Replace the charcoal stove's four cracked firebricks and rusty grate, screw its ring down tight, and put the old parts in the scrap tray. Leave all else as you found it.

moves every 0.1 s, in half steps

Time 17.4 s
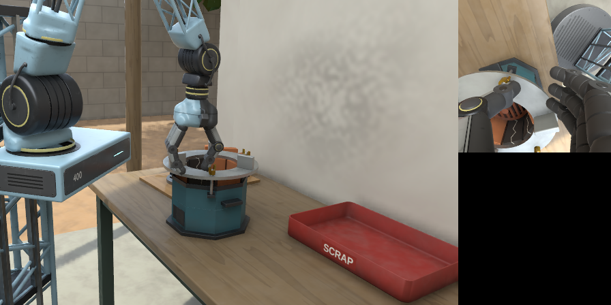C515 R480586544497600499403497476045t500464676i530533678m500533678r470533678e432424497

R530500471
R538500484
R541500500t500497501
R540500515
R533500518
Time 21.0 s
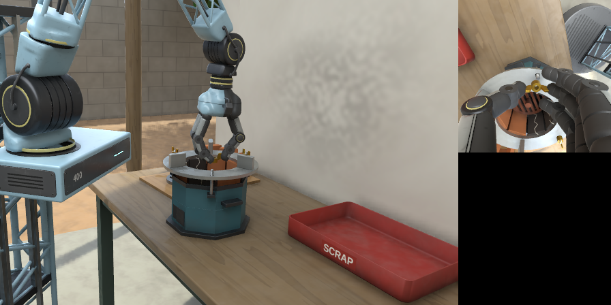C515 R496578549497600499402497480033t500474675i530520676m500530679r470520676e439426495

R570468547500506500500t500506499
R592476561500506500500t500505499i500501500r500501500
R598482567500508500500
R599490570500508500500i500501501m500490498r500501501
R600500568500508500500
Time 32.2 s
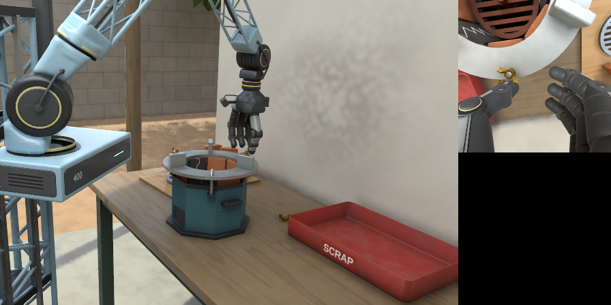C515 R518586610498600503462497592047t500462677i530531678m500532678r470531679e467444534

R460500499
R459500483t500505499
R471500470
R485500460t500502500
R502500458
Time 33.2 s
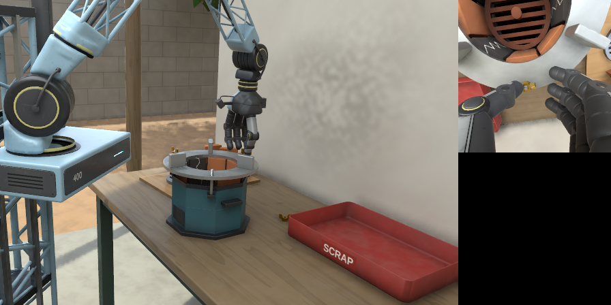C515 R517586600498600503462496592041t500467676i530531678m500532678r470531679e465441529

R529500527
R515500535t500498500
R500500538
R485500535t500502500
R472500526
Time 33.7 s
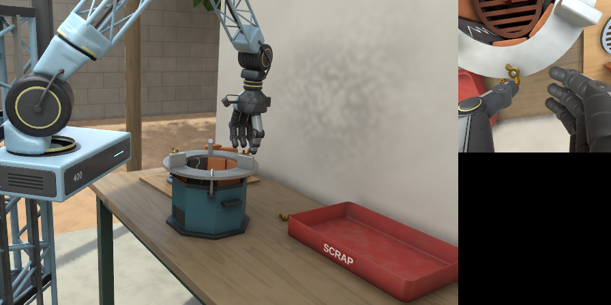C515 R520586608498600503462497592047t500461677i530531678m500532678r470531679e468444533

R463500514t500505499
R460498499
R459498483t500505499
R472498469t500500499i500503500m500503500r500503499e474480488
R486500458t500498500
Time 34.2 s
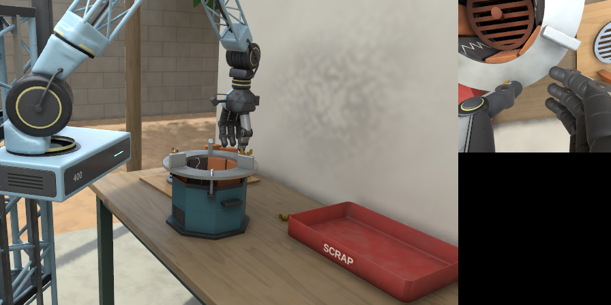C515 R511585608499600503461496592041t500468675i530532678m500532678r470531678e463440533

R497500455500482500500t500496500m500502500r500503500
R502502454500446500500t500494501
R509500457500420500500t500493501
R517500464499410502500t500493501
R524500472499422502500t500493501
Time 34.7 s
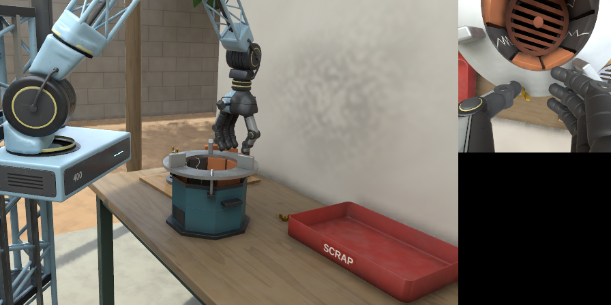C515 R511585597498600502422497563046t500465675i530534678m500534678r470534678e465440523

R528502479502456501500
R526504487500486500500t500500501
R525506504t500502500
R522508519
R513504514
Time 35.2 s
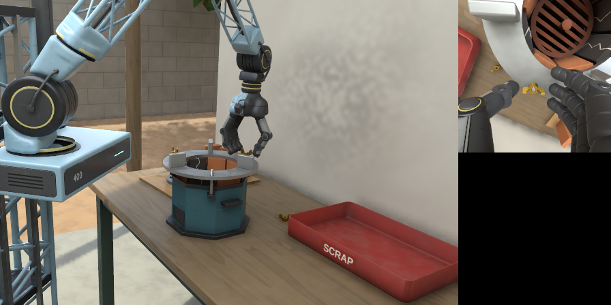C515 R518587597497600501411496546049t500462676i530534678m500534678r470534678e471444521

hold
hold
hold
R500502500t500503500i500498500m500498500r500498500
R500502500500502500500t500502500i500499500m500499500
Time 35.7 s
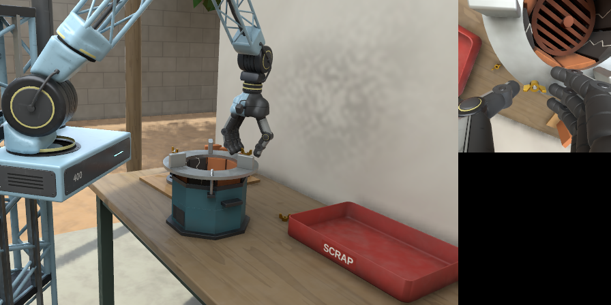C515 R519587597497600501412497546047t500464676i530534678m500534678r470534678e471444521

R500502500t500506499i500497499m500497499r500496499
Rt500502500i500497500m500497500r500497500
Rt500505500i500495500m500495500r500495500
Rr500496500
Rt500504500i500495500m500495500r500495500
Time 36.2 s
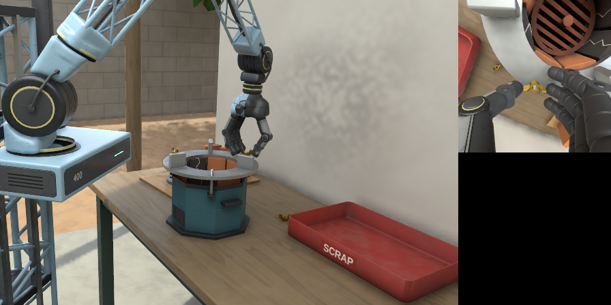C515 R519587597497600501412497547037t500469676i530529678m500529678r470528678e472444522

Rt500504500i500496500m500495500r500496500
Rt500502500i500499500m500499500r500499500
Rt500506498i500499499m500497499r500499499
Rt500510497i500497499m500495498r500497499
R500498500t500510497m500494498
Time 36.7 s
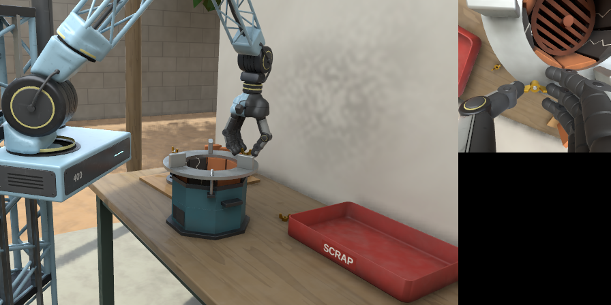C515 R519587597497600501412497547034t500472675i530525677m500529678r470524677e472444522

R498490499t500510497i500496499m500492498r500496499
R498480499m500490498
R498474499t500509498i500497500r500497500
R500478500r500498500
R500486500m500488497
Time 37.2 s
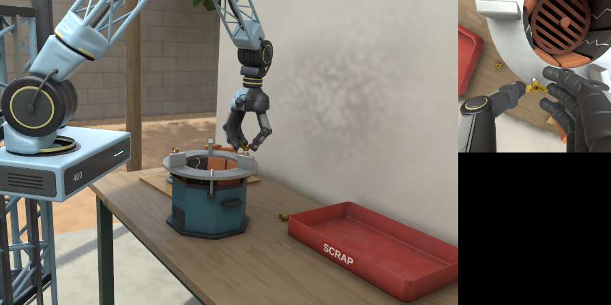C515 R519582597497600501412497547033t500474675i530521677m500530679r470520677e469442520

Ri500498500m500487497r500498500
hold
Rt500507498m500489497r500499500
R500498500t500505499i500501500m500490498r500501500
R503488506500498500500t500504499i500502500m500491498r500502500
R507480517500494500500t500503499
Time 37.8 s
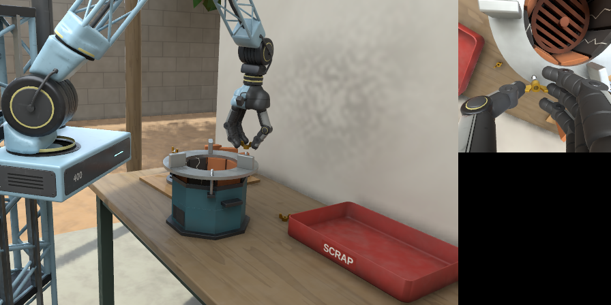C515 R519580598497600501411497546033t500473675i530520677m500530679r470520677e469442520

R517488541500486500500t500503499i500502500m500492498
R527506567500478500500t500504499m500490497
R534534584499474502500t500507498i500499500m500489497
R535556587499472502500t500509498m500488497r500499500
R527584572500476500500i500498500r500498500
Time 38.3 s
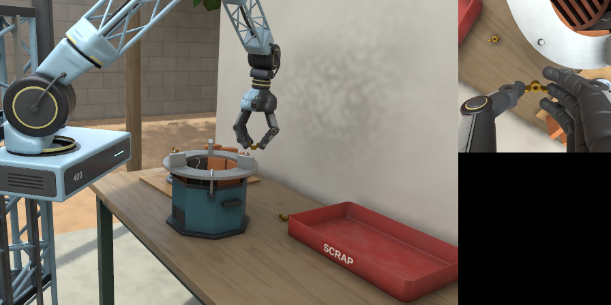C515 R527587616495600500404495527033t500473676i530521677m500530679r470520677e481454530

R521604554501482498500
R515614540501488498500t500507498m500490498r500499500
R512616532501490498500t500505499i500501501m500491498r500501501
R509620525501492498500t500503499i500502501m500492498r500502501
R506618522503492499500t500502499i500503500r500503500
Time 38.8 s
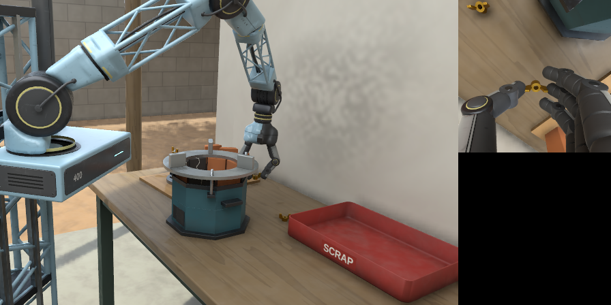C515 R530618626495600499401495516034t500473676i530521677m500530679r470520677e495474543

R506602515t500501499i500503500m500493498r500503500
R503580506501498498500
R501554503t500504499m500492498r500501500
R500536500t500508498i500498500m500491498r500498500
R500526500t500512497i500496499m500489497r500496499
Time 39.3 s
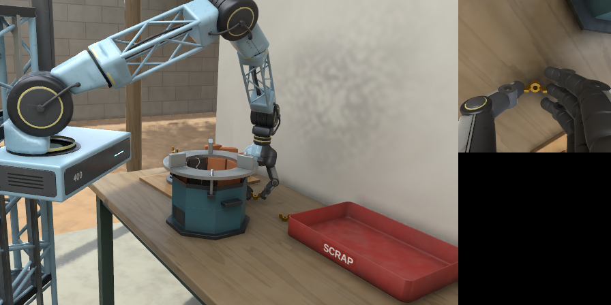C515 R531635628495600499401496515033t500472676i530523677m500529678r470522677e500487550

R498522499
R500514500t500510497
Rt500507498m500490498
Rt500505499i500501501m500490498r500501501
Rt500504499i500502501m500491498r500502501
Rt500502500m500493499
Rt500501500i500500499m500498500r500500499
Rt500500499i500499499m500501500r500499499
Rt500499500
R498502499i500501500r500501500
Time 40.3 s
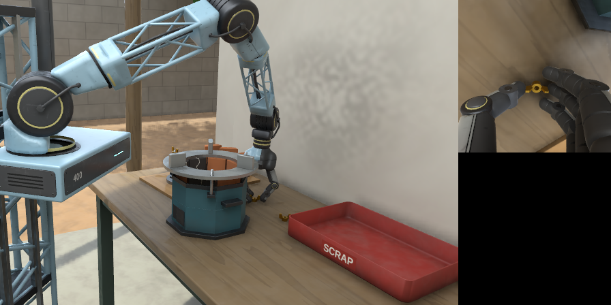C515 R531637628496600500401496515036t500473675i530520676m500532679r470520676e501489550

Rt500498500i500502500m500500499r500502500
Rt500496500i500504500m500502500r500504500
Rt500491501i500509501m500506500r500510501
Rt500489501i500510501m500506500r500511501
Rt500489501i500508501m500503500r500509501
Rt500490501i500505501m500499500r500505501
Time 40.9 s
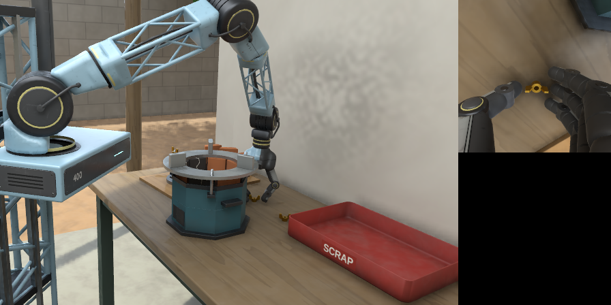C515 R531637628496600500401496515048t500466675i530531677m500538679r470531677e501488550

hold
Rm500497499
Ri500501500m500497499r500501500
hold
R501500498t500497501m500499500
R501496498t500498501
R501478498
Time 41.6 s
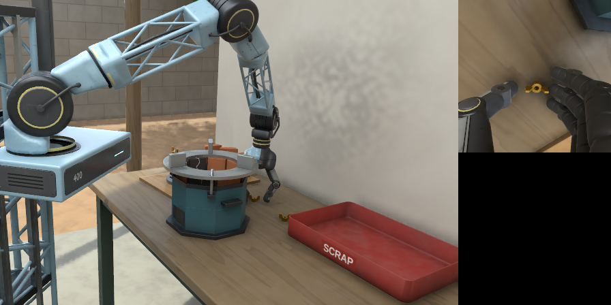C515 R531636628496600499401496515050t500460676i530533678m500534678r470533678e500488550

R500452500t500502500
R495422497500504500500t500504499
R489404494500510500500t500502499i500498500m500499500r500498500
R481390490500518500500t500505500i500495500m500495500r500495500
R472386485500526500500t500505500
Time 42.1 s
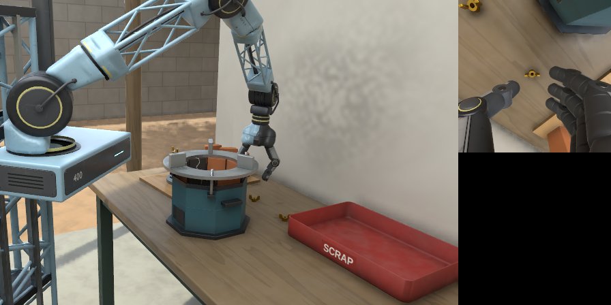C515 R528613626496600500403496524044t500464676i530531678m500531678r470531678e494474545

R464384483499534502500i500495500m500495500r500495500
R459388480499538502500t500505500i500496500m500495500r500496500
R452392476499546502500t500505500
R443398471499554502500t500505500
R434408466499562502500t500506498i500497499m500498499r500497499
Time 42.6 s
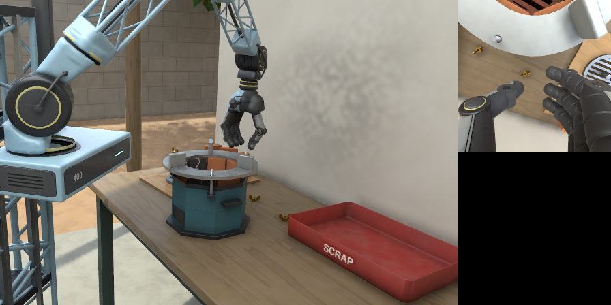C515 R515585620497600502421496561032t500471676i530526678m500526678r470526678e475451537

R425420462499568502500t500501500i500499500m500499500r500499500
R414438458499578502500t500503499i500498500m500498500r500498500
R404454455499586502500t500499501i500501501m500501501r500501501
R402474454499588502500
R405488453499588502500t500499501i500501500m500501500r500501500
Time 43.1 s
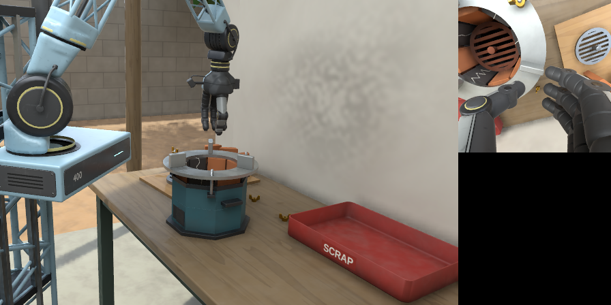C515 R492572609499600504483496598030t500472676i530525678m500525678r470525678e447431531

R407498454499586502500
R408502455497582501500
R410506456497580501500
R415510459500576500500
R427514463500566500500
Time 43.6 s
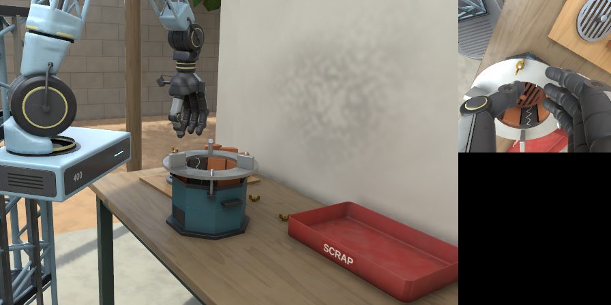C515 R469574597502600504553495585031t500472676i530525678m500526678r470526678e424423527

R448520474499546502500
R471524486499526502500
R489516494499512502500
hold
hold
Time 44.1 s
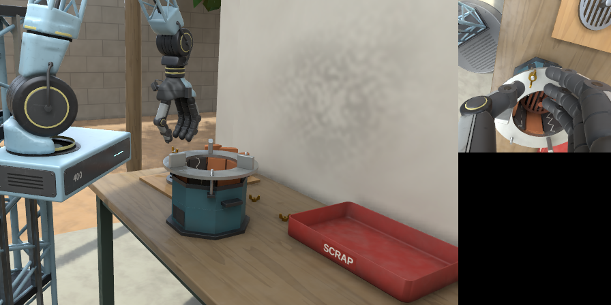C515 R463578594502600503568496574031t500472676i530525678m500526678r470526678e421422527

hold
R499520497t500503500i500498500m500498500r500498500
R497540496t500505500i500496500m500496500r500495500
R499548497t500507498i500497499m500497499r500497499
R500540500500496500500t500501500i500499500m500499500r500499500
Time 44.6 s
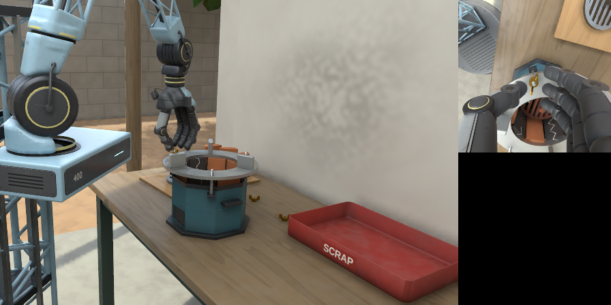C515 R463585594502600503567497574023t500476675i530522678m500522677r470522677e426424531

R500524500500478500500t500501500
R500510500500456500500t500509497i500496499m500496499r500496499
R500500500500436500500t500501500i500499500m500500501r500500501
R499498497500422500500t500502500i500499500m500499500r500499500
R501500498502414501500t500496502i500501501r500501501
